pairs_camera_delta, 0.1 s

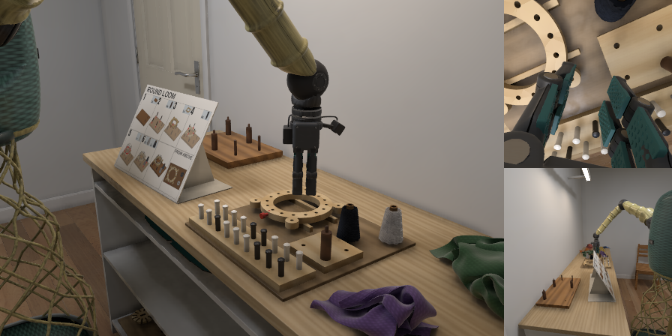R 117 34 1068, 0 94 33, -10 33 -94, 38. Base. Camera 521, -1 -95 -33

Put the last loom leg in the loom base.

position x=+11 y=+13 z=-36 rotation rx=-0.5 ry=-2.2 rz=-1.2 | base forward=+0 left=+0 turn_left=+0.0
